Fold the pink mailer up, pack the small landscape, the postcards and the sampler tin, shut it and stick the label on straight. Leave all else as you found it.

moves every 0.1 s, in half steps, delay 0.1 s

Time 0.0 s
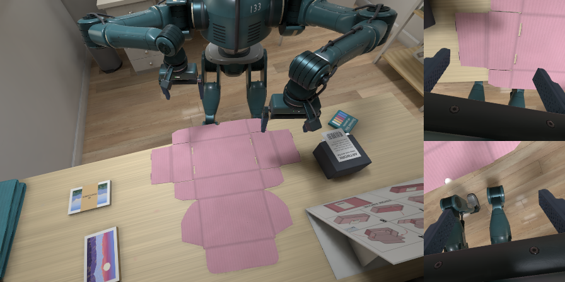C559 R469637380501600500400501504110e401593413 L547631338501600500400501504110e601587387

hold
R500496500 L500496500
R500486500e500486500 L500486500e500486500
R500472500e500470500 L500472500e500470500
R500458500e500460500 L500458500e500460500
R500450500e500456500 L500450500e497456500
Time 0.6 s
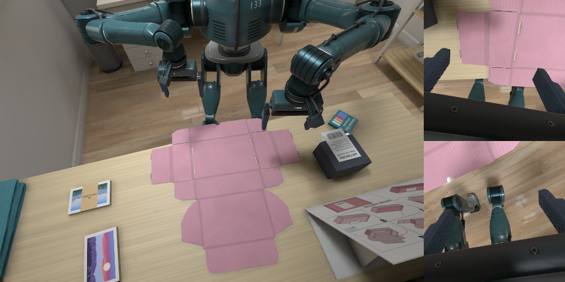C559 R469632380501600500400501504110e401587414 L547625338501600500400501504110e601581387

R500450500e501456498 L500450500e497456500
R500456500e500458500 L500456500e500458500
R500460500e500458500 L500460500e500458500
R500460500e500458500 L500460500e500458500
R500460500e500460500 L500460500e500460500
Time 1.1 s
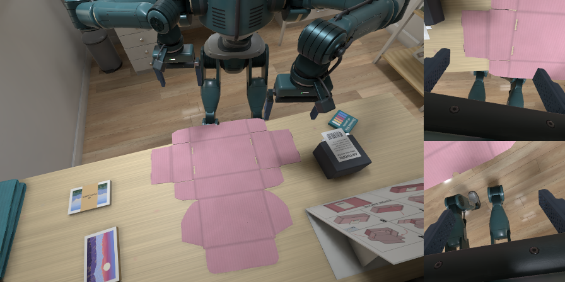C559 R469620380501600500400501504110e402578413 L547614338501600500400501504110e601572387

R500462500e500460500 L500460500e500460500
R500460500e500460500 L500460500e500460500
R500460500e500460500 L500460500e500460500
R500460500e500460500 L500462500e500460500
R500464500e500462500 L500464500e500462500
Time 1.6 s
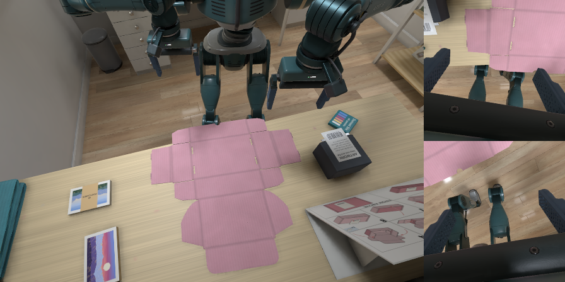C559 R469609380501600500400501504110e402567414 L547603338501600500400501504110e601561387

R500468500e500464500 L500468500e501464498
R500482500e498474499 L500480500e503474500
R500494500
hold
hold
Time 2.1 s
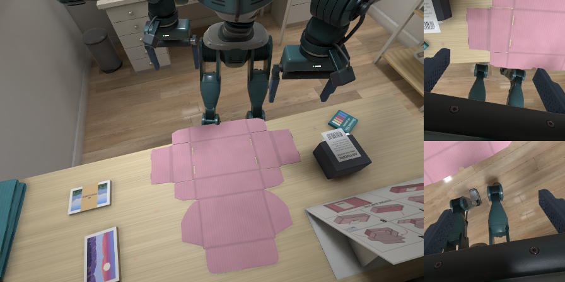C559 R469604380501600500400501504110e401559413 L547598338501600500400501505110e601553387

hold
hold
hold
R506500502501502498500
R513502506503506493500
R525504510506510487500
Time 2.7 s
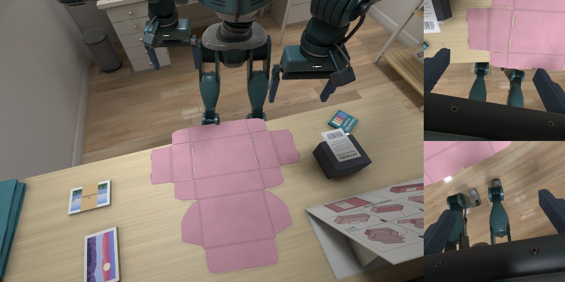C559 R470604381502600501400502505110e401560413 L547597338501600500400501504110e601554387

R534504515508514481500e499504502
R543504519513520474500e496502505
R554500523518526471500e495506503
R563494527523530465500e495510503
R571488529529536461500e496514502
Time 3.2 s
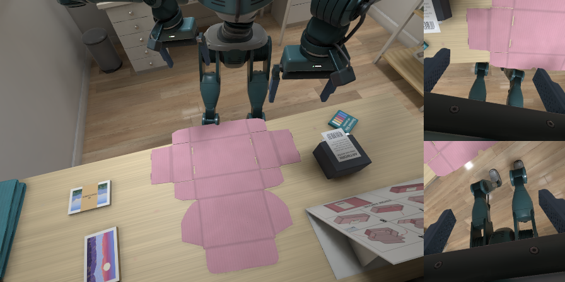C559 R481605386524596510405521524110e401561414 L547597338501600500400501504110e601554387

R576478527534542458500e495514503
R580468526541548456500e493516505
R582456522549554455500e493518505
R581442514560558454500e493516505
R576430502569560453500e492516507
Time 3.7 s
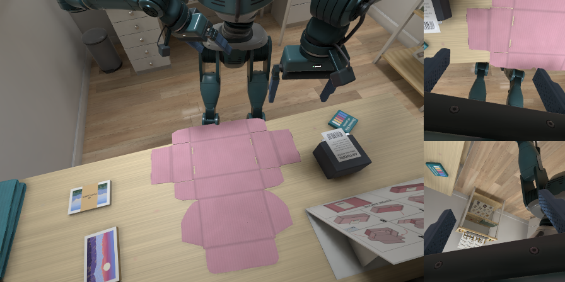C559 R500598392561576522433535566110e399565414 L547598338501600500400501504110e601554387

R565422486576564453500e490518510
R556418468586566454500e491520508
R543416450594566453500e491520508
R525424430602566453500e490520510
R506436415610566453500
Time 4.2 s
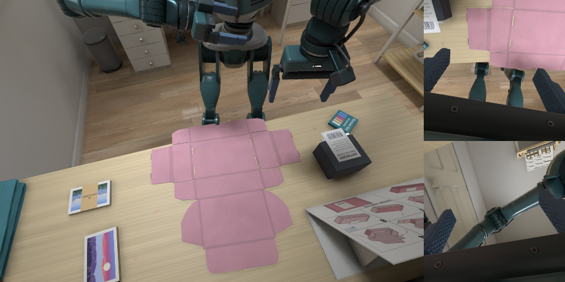C559 R516577386596527512492484598110e398569416 L547597338501600500400501504110e601554387

R491454403616564452500
R474476395619560452500
R461502392623560450500
R449530397621560451500
R439558407621560451500
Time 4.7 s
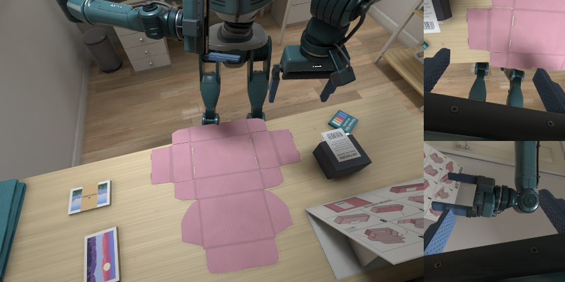C559 R513568360593496463507404528110e396573418 L547597338501600500400501504110e601553387

R432584425617560453500
R429606445615562456500e494514508
R429616471608562461500
R428624494604564466500
R429628518598564471500
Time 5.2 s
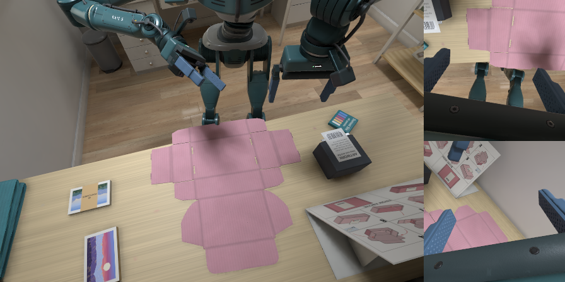C559 R493595343559532426450443435110e394578421 L547597338501600500400501504110e601553387

R436622538591562476500
R441614555585560484500
R445600569578556489500
R450584578571552495500
R456570580564548500500
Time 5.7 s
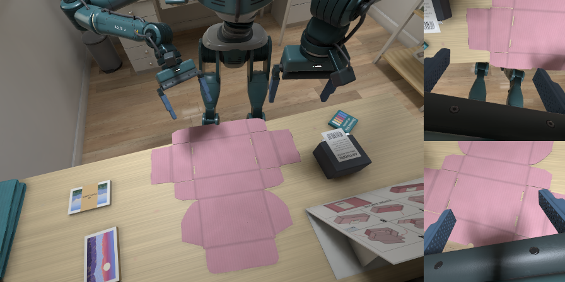C559 R477625356531578446411504455110e393582423 L547597338501600500400501504110e601553387

R460558578556542504500
R467544573547536505500
R472532567541532507500
R478524556533526506500
R482516545526520506500
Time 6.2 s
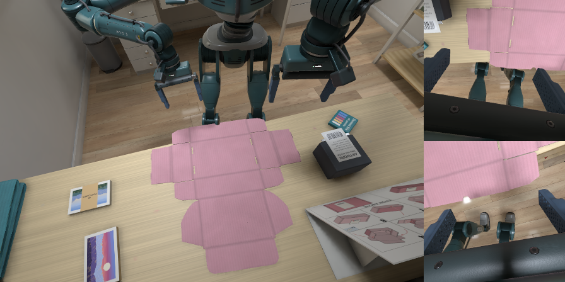C559 R468637375515596477401513491110e393582423 L547597338501600500400501504110e601553387

R485510534519514505500
R491506521512508504500
R495504509506502502500
hold
R500500500
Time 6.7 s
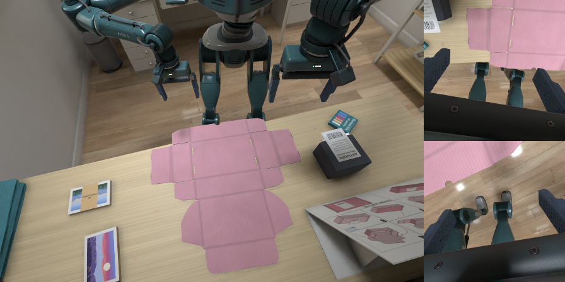C559 R464640383509599491401510504110e393583424 L547597338501600500400501504110e601553387

hold
R501498498500500500460 L500500500500500500460
R501500498500500500460 L502520520499500502460
R501500498500500500460 L508552550497500503460
R502500501500500500460 L515574571496500505460
R502498501500500500465 L514578575495500506468
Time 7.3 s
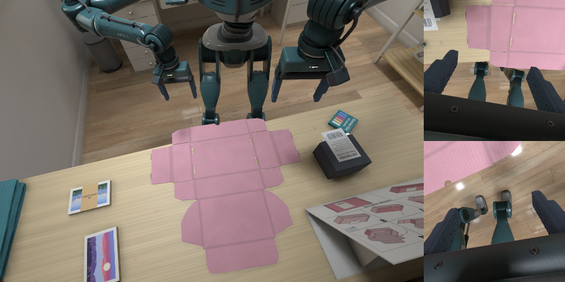C559 R465640383509599491401510504085e393583423 L548605345499600499400500504082e610558390

L511578576497500507500
L513578577498500506500e551528529
L513578577498500506500
L511576576495500506500
L513578577495500506500
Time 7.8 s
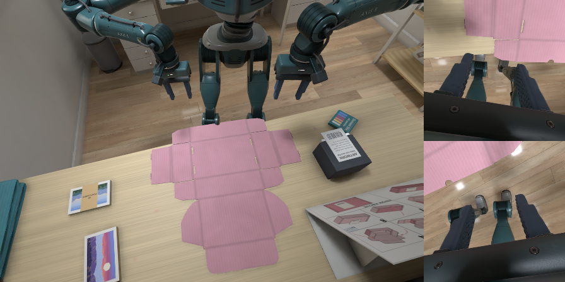C559 R465640383509599491401510504054e393583423 L551624363494600495400495505055e622565396

R501500498 L514578575498500506500
R501500498500502500500 L509556556499500504500
L503524525
hold
hold
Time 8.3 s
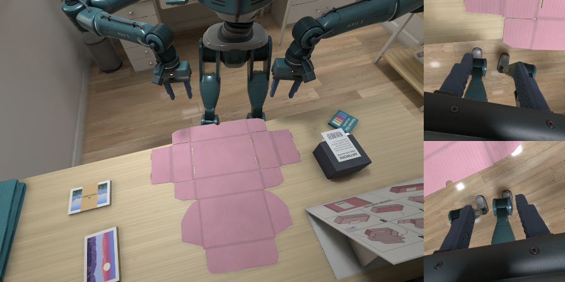C559 R465640383509599491401510505054e393583423 L553640379490599491401491505055e630573402

hold
B501498502
L500500500 B504492507
B507485514
B510478521
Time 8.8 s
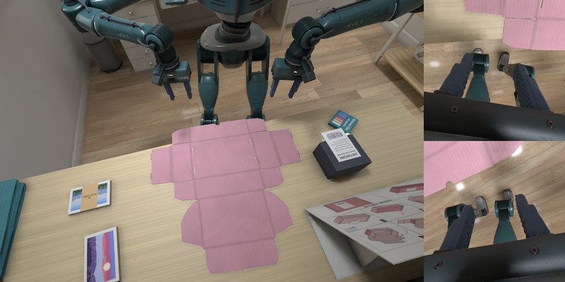C559 R465640382509599491401510504054e392583422 L553640379490599492401490504055e629573403

B513472526
B515468529
B516468530
B515469530
B514472527
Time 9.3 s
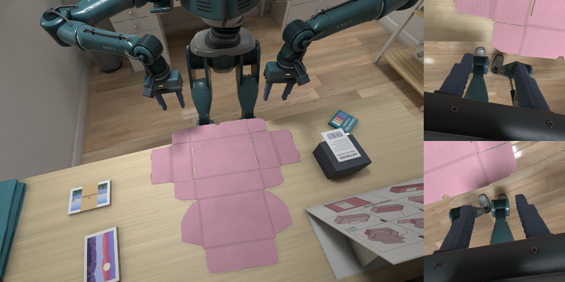C559 R458640370510599492401510495054e383583403 L546640376491599491401491494055e620573407

B511477522
B508483516
B504490509
hold
hold
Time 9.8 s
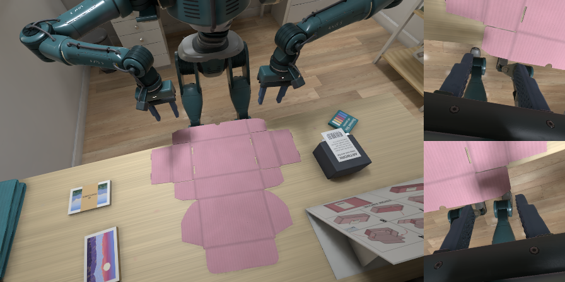C559 R454640361511599493401510488054e377583388 L542640373492599490401491487055e613573409

hold
hold
hold
R498542499504498498500 L498544499504500501500
R497586497508498493500 L497588497507500501500
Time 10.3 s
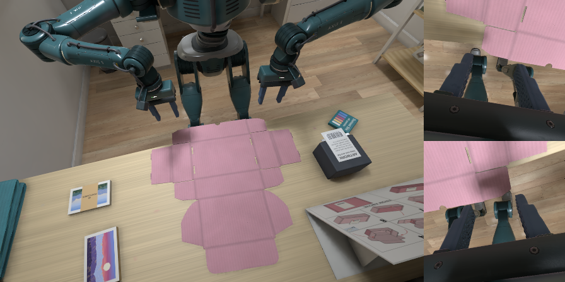C559 R455640361511599493401510488054e377583388 L542640373492599490401491487055e613573409

R495606496511498493500 L495608496509500502500
R495598496511498493500 L496600499509500502500e484542482
R498586499508498493500 L497590500507502501500
R500576500504498495500 L496576499
R503558500501498496500 L494558498502500501500
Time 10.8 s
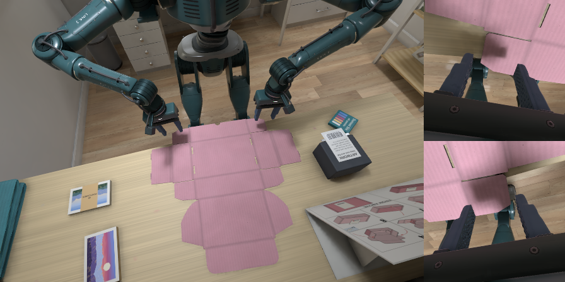C559 R454664360516599502402516487054e378592389 L541665372491600498401491487055e609584405

R504542501501500496500e508512496 L493544499
R503522500 L496524499
hold
hold
R500500500
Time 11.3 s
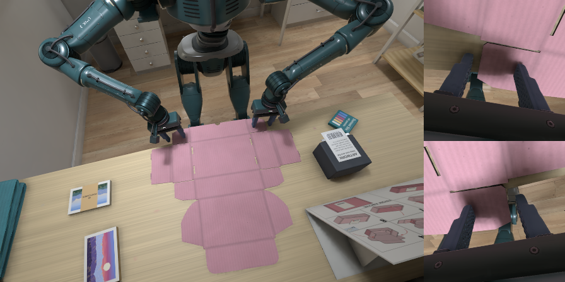C559 R455674360519598503403519487054e379595389 L540673372491600499401491487055e606589403

hold
R506500499 L494508501
R511500499 L488506498
R514500501 L484506497
R514500501 L480506499
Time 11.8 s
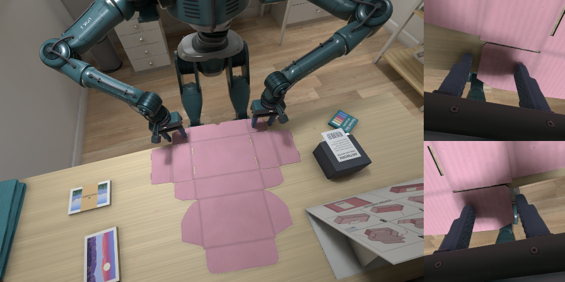C559 R456674361519598503403519487054e380596388 L540674372493600499401493487056e606589402

R513500500 L476504498
R513498500 L476502498
R512484502501500496500 L478486498497500516500
R516470503500498490500 L477468497496500527500
R520460503501498483500 L477456497495500535500
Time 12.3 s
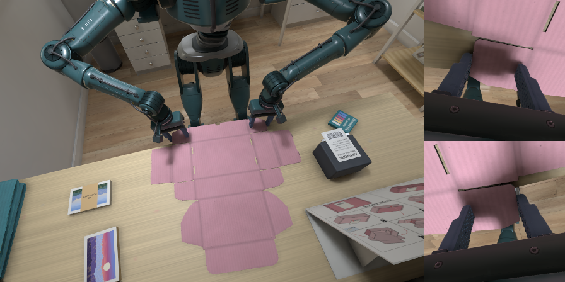C559 R458671360520598503403520487057e380596388 L537671372487599498402487486058e607589403

R523458506503498477500 L474454497494502536500
R533454506503498474500 L465452495495502535507e523490529
R536454506504500475500 L463450496496500527500e515486517
R500474500502500491500 L501474498499500507500
R465502495499500507500 L533502504501500493500
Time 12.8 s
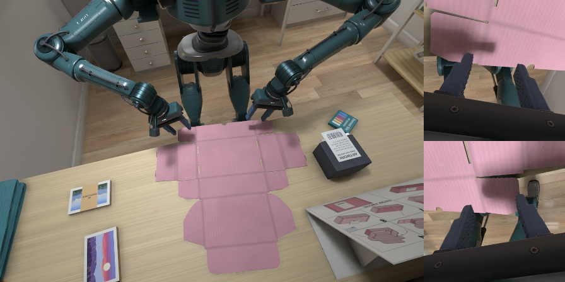C559 R463661361535594505407535488054e377593390 L532660371465594495407465488055e612587409

R458540495499500514500 L541542507501500486500
R470566496498500512500 L530566504502500488500
R501548498500500497500 L500548497500500503500
R531510499501500483500 L471510492498500519500
R542474498502500478500 L459474487497500520500
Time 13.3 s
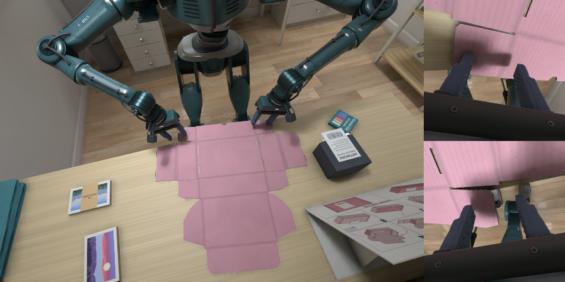C559 R458670360531595504406531487054e377595392 L537670371469595496406469487055e613589411

R541456497502500481500 L460454486497500516500
R545454495502500488500e512490482 L454452484498500512500e491484480
R554464497 L451464484499500507500
R561478498501500496500 L445478482499500504500
R564492497501500496500 L440492482499500504500
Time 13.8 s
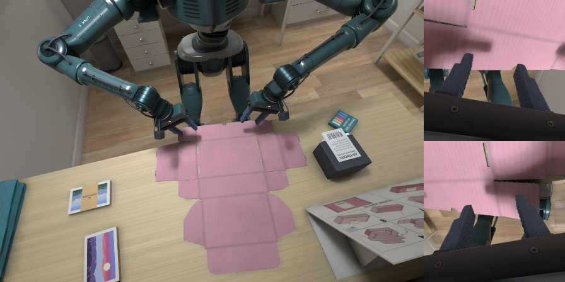C559 R473660360542590506410543488054e382595386 L523660367458590494410457488055e609588405

R561510498501500493500 L440510482501500506500
R557526497502500491500 L447526483499500507500
R544540497502500491500 L457540483498500509500
R528538497501500493500 L473536489498500509500
R497482495498500506500 L504480495501500493500e498478490
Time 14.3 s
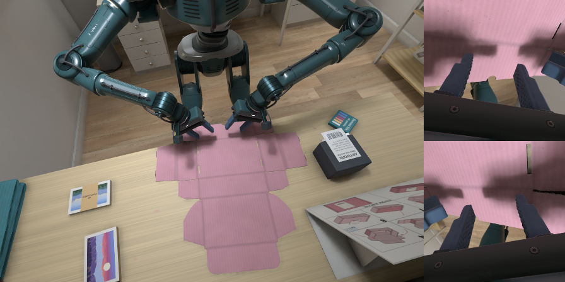C559 R485666359548588507413548488054e389601381 L511666363453588494413452488055e601594399

R467420484496500525500 L538420494502500476500
R452404461493500538500e507428469 L559406478503500464500
R446426439493502541500 L568428454504498460500
R447462409492502532500 L573462425501498467500
R449490387492500519500 L578490403499500479500
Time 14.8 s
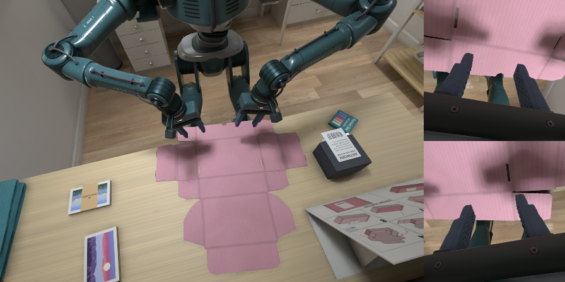C559 R476649349524597502404524487054e392590376 L523650355476597495404475487055e600581395

R448504376492500514500 L581506396497500485500e486494489
R448506376491502511500 L582508394496500486500e480494484
R447508378491502511500 L581508396496498486500e472500477
R450508383491502511500e539496477 L576506399494498488500e469506481
R469502427492500507500 L546502437496500492500e477502484
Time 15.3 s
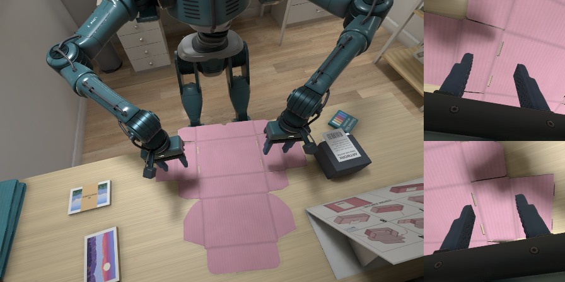C559 R461651314512599495401511487054e401588370 L547651325490599493402489487055e593580390

R490498474 L518500478
hold
hold
hold
hold
R532514544502502504500 L495504529
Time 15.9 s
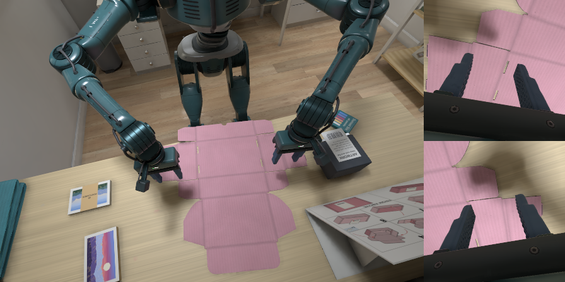C559 R460651310511599493401510486054e402587369 L549651323492599492401491487055e592580389

R563528584505504507500 L491510559502500501500
R578532604505502507500 L491510572504500501500
R577532603505502507500e523512493 L491510572
R575532604505504507500e534512489 L489512571504500501500
R575532601506504505500e544516487 L489512571504500501500
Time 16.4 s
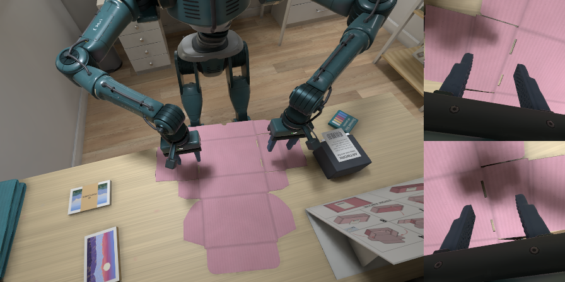C559 R476658333505600496401505489054e408591367 L546653338491599494401491487055e601579395

R572534599506502505500e551524487 L490510569504500501500
R567532590505502507500 L491508565
R554536574 L492508561504502501500
R538542551503502503500 L493508553
R522546530 L492508545503500500500
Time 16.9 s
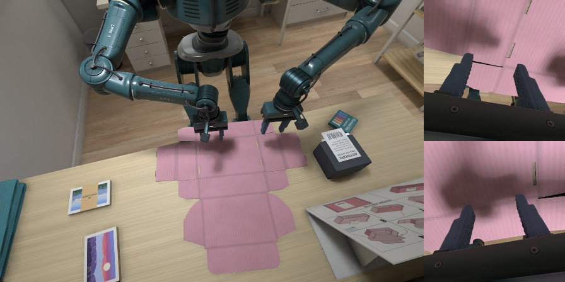C559 R492666355500600499400500491054e419596365 L544655354491599496401490487055e606579400

R513544518 L494506539503500500500
R507528508 L497504523
R500510500 L498502509
R493510492500498500500 L499502504
R485510483500496500500 L499502507
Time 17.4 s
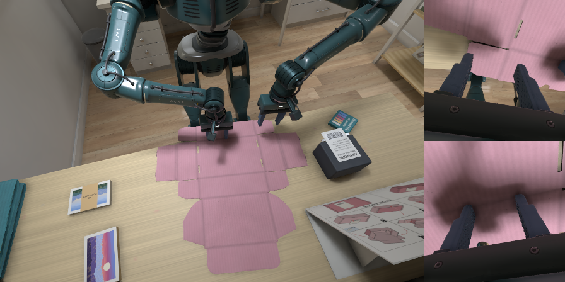C559 R496673359500600500400500492054e422601366 L543657362491600498401490487055e608580402

R479510475500494500500 L500502510
R476510473500494500500 L498502509
R476510473500496500500 L498502509
R476510476500496500500 L498502509503500500500
R483510483
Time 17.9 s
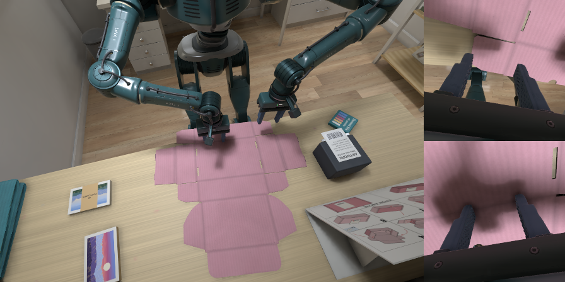C559 R492673355500600500401500488054e420600366 L543657365491600498401490487055e608581403

R490510490
hold
hold
R494512495 L511546506500502500500e500516503
R494514495 L520586511499506502500e502530507
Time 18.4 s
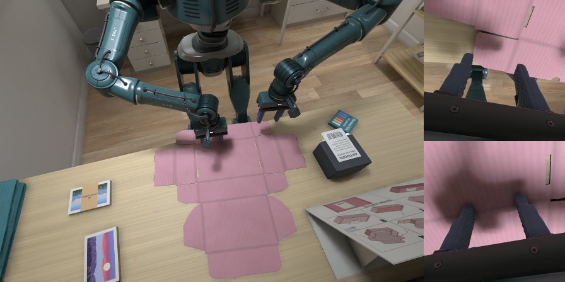C559 R491673353500600501401500487054e419600366 L543660366491600499401491488055e608582403

L514588508
L499560502
L488532498
L484510497
L477508497
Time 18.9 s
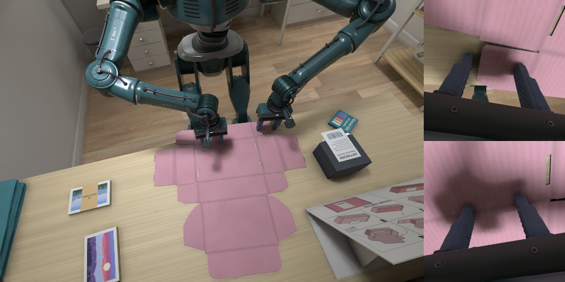C559 R491673353500600500401500487054e419600366 L544673367492600499401492489056e607587402

L471506497
L476506498
L486506499
hold
hold
L486496499500500510500
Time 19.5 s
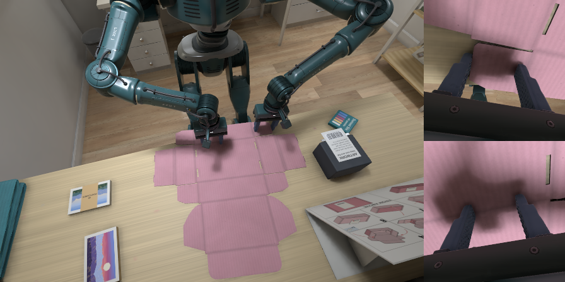C559 R491673353500600500401500487054e418600366 L542674367493600499401493489057e605588401

L486486499499500517500
R497516497 L488478498499500520500
L491472498498500522500
L490468497497500523500
L485462496496500525500
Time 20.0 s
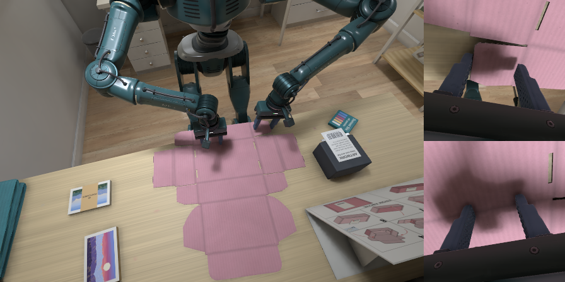C559 R490673353500600500401500487054e418600366 L541670367482598498402482489056e609587405

L477456497497500526500
L475454496497502523500
L501476498499502507500
L530500501501500493500e508486509
L530506501502500491500
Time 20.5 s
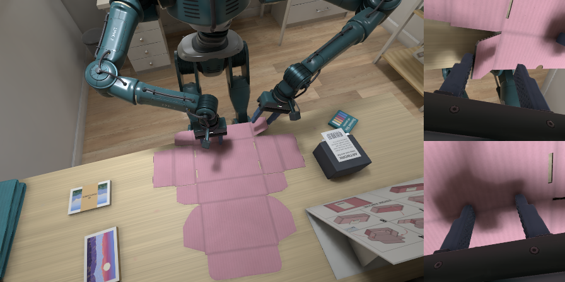C559 R490673353500600500401500487054e418600366 L538660367466594496406466491055e614585411

hold
hold
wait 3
L500504497
hold
L501502498
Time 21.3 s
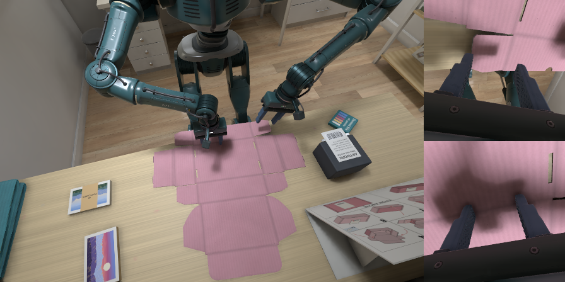C559 R490673353500600500401500487054e418600366 L541661367469595497405469491055e614584411

hold
hold
R496490499
R490466502501500498500e481478498
R469450506500502490500e445470507
R443454516501502483500e407474526
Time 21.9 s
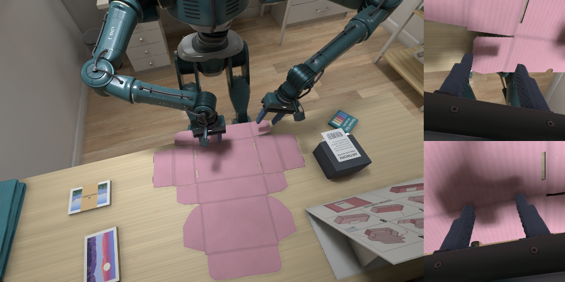C559 R487668353503600501401503487054e413596367 L542661367469595497405469491055e614584412

R417462520503502477500
R406472522503502474500 L500502500
R401490521504502473500 L502510504501498498500
R409512514504502475500 L503520505501498496500
R434540509501502486500 L507540503499500494500
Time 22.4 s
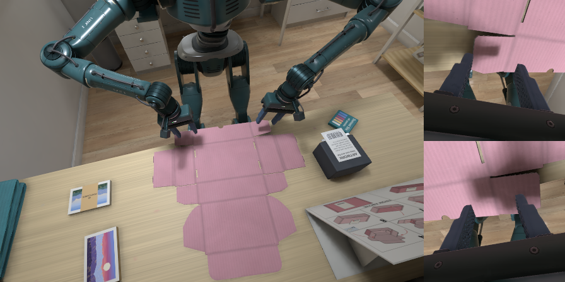C559 R465662358524597503403524490054e387593381 L542662367470595497405470490055e614584412

R468554502501500493500 L507552503
R503538503503500487500 L490538500500500510500
R530506504503500477500 L467506496498500524500
R540476504501500480500 L460474496498500522500
R546456504500500487500e507490488 L455454495497500513500
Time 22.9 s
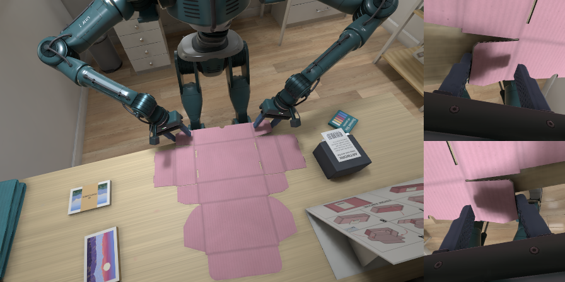C559 R464668359539592504408539491055e378595390 L538668367461592496408461490055e613589412

R550454505501500493500e516488477 L451456494499500507500
R555464505501500496500 L448464494499500504500
R562478506501500496500 L440478495499500504500e475496464
R563492505501500496500 L437490493499500504500e469504462
R560512505501500493500 L439508492499500507500e466514465
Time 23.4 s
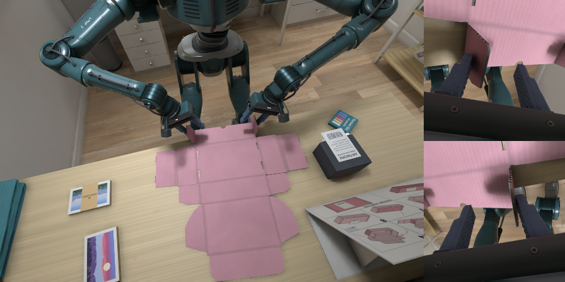C559 R477660361543590505410543491055e383594384 L525660366457590495410457490055e610588406

R556528507502500491500 L445526495500500510500
R545540508500500490500 L454540496500500510500
R529538503501500493500 L470538496499500507500
R500490497499500504500 L500490497501500496500
R474434484498500519500 L529436493501500483500
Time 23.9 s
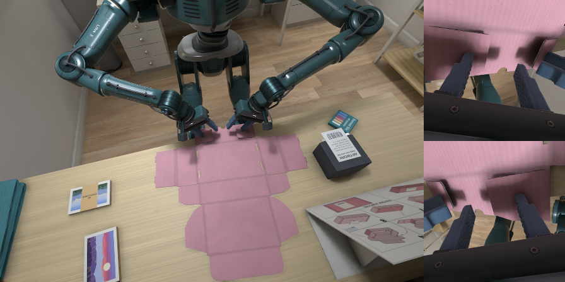C559 R488665362547588505412547491054e391600379 L514665364453588496412453491055e602593399

R462414461496500530500 L545414472501500470500
R462426439495500535500 L550426450503500464500e483428471
R460452416496500530500e527454470 L556452427502500468500
R456476405494502523500e522466479 L562476416500500477500
R455492400492502517500e516480487 L566494409498500483500
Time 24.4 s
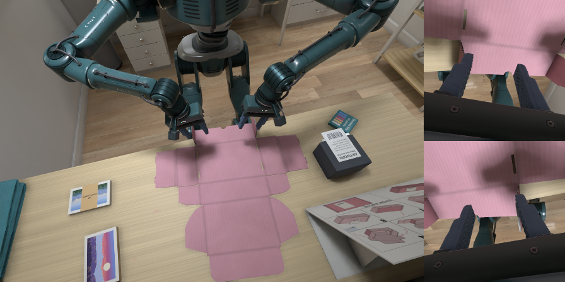C559 R478650347524597502404524490054e395589374 L526650352476597497404476490055e600579395

R455504397493500512500e517490488 L567504407496498486500
R452506394494500511500 L568506406494498488500
R452506394492502509500 L567506407496500489500
R453506396491502511500 L567508407496500489500
R455506402491500511500 L562506414496498489500
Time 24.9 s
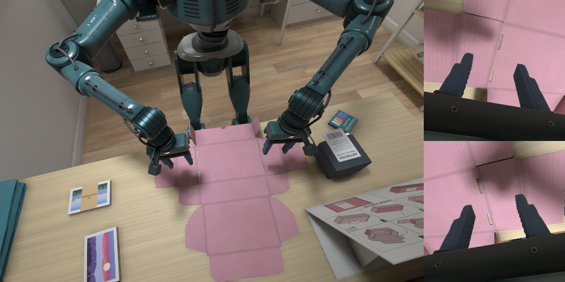C559 R466650319514599496401514490054e400586370 L544650328487599494401486490055e595579390

R472502439 L540504445496498492500
R490500477 L513502480
hold
hold
hold
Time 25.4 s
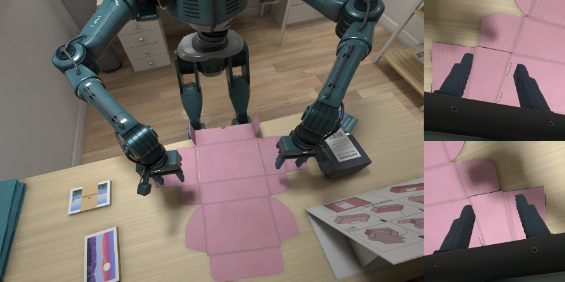C559 R461651308510599493401510489054e405587368 L551651318491599492401491489055e589580387

hold
R511542483 L507540482
R522582466 L510580465
R523594465e561538488 L509594463
R518578474 L504580473
R513560487 L500560487e464532494
